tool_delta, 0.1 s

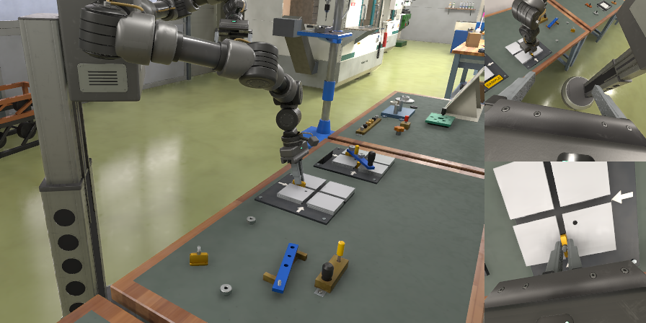R 210 569 1186, 23 96 -15, -55 0 -84, 10. L -28 200 1529, -1 63 -78, -100 -1 1, 110. Base. Camera 610, 2 40 92, 100 -4 0

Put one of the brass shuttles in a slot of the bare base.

R509499502500500500490 L500500500 B500500500
